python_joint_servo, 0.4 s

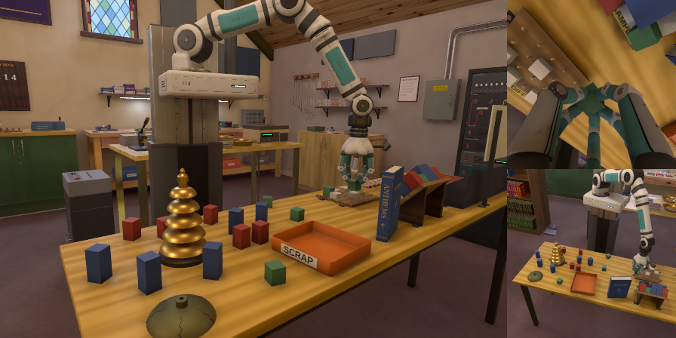R joints -55 65 83 0 32 136, 397 480 821, 0 0 -100, 15 -99 0, 26, tips 0 -23 146, 20 -6 145, 8 18 144, -7 18 144, -21 -7 146. Torso joints 813. Camera 1189 -279 1055, -89 41 -19, 42 91 2
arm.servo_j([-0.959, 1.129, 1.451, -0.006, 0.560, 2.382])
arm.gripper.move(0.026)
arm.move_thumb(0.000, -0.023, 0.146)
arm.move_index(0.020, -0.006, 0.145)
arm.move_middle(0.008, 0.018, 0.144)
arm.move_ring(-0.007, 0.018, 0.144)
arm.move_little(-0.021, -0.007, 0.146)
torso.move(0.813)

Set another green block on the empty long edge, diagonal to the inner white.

arm.servo_j([-1.049, 1.219, 1.328, 0.013, 0.596, 2.414])
arm.gripper.move(0.011)
arm.move_thumb(0.000, 0.007, 0.126)
arm.move_index(-0.014, 0.006, 0.118)
arm.move_middle(0.013, -0.012, 0.130)
arm.move_ring(-0.012, -0.014, 0.128)
arm.move_little(0.015, 0.003, 0.118)
